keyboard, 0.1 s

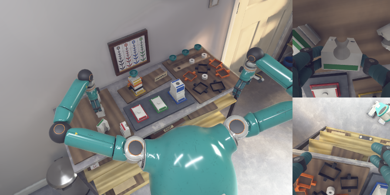R 454 935 807, 0 100 1, -73 1 -68, 99, tips 0 -59 145, 12 57 147, -12 57 147. L -363 976 770, 0 100 0, -30 0 95, 52, tips 0 35 145, 12 -34 146, -12 -35 147. Base. Camera 1117, -6 77 64, 100 8 0

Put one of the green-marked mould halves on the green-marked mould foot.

L> d18 r1 w3 e4 x15
